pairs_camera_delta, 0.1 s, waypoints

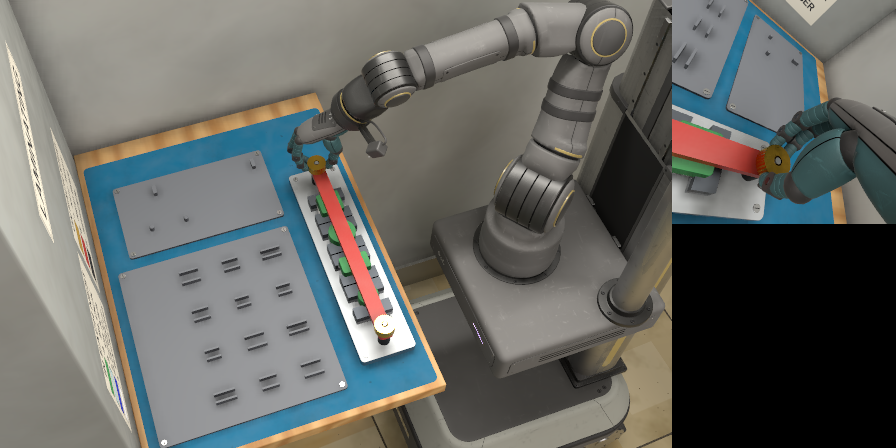R -29 -96 1383, 2 55 84, -99 -8 7, 23, tips 12 22 104, 21 57 105, 6 57 105. Base. Camera 1980, 0 -55 -83

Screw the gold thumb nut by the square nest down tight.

position x=-1 y=+0 z=+0 rotation rx=+0.4 ry=+33.1 rz=+51.0 grip=-14 thumb thumb_x=+3 thumb_y=+14 thumb_z=-4 index index_x=-1 index_y=-7 index_z=-2 middle middle_x=+0 middle_y=-7 middle_z=-2 | base forward=+1 left=+0 turn_left=+0.0
